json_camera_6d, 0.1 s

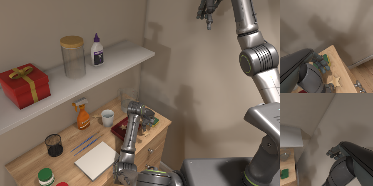R 292 -328 987, -7 79 60, -8 -61 79, 114, tips 18 -13 147, 25 124 148, 5 125 149, -15 125 145, -33 123 122. L 44 207 1341, -7 79 61, -56 47 -68, 39, tips 18 -27 148, 28 -84 150, 8 -84 149, -12 -48 79, -25 -47 71. Camera 1885, 8 -79 -60
{"right": {"position": [0.292, -0.328, 0.987], "rotation": [-0.994, -0.010, -0.109, -0.081, -0.607, 0.791], "gripper": 0.114, "thumb": [0.018, -0.013, 0.147], "index": [0.025, 0.124, 0.148], "middle": [0.005, 0.125, 0.149], "ring": [-0.015, 0.125, 0.145], "little": [-0.033, 0.123, 0.122]}, "left": {"position": [0.044, 0.207, 1.341], "rotation": [0.827, 0.388, -0.407, -0.557, 0.472, -0.683], "gripper": 0.039, "thumb": [0.018, -0.027, 0.148], "index": [0.028, -0.084, 0.150], "middle": [0.008, -0.084, 0.149], "ring": [-0.012, -0.048, 0.079], "little": [-0.025, -0.047, 0.071]}}

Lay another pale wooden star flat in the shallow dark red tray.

{"right": {"position": [0.293, -0.328, 0.987], "rotation": [-0.994, -0.011, -0.110, -0.081, -0.608, 0.790], "gripper": 0.114, "thumb": [0.018, -0.013, 0.147], "index": [0.025, 0.124, 0.148], "middle": [0.005, 0.125, 0.149], "ring": [-0.015, 0.125, 0.145], "little": [-0.033, 0.123, 0.122]}, "left": {"position": [0.043, 0.229, 1.358], "rotation": [0.827, 0.386, -0.409, -0.558, 0.470, -0.683], "gripper": 0.045, "thumb": [0.018, -0.024, 0.148], "index": [0.028, -0.087, 0.150], "middle": [0.008, -0.088, 0.149], "ring": [-0.012, -0.048, 0.079], "little": [-0.025, -0.047, 0.071]}}
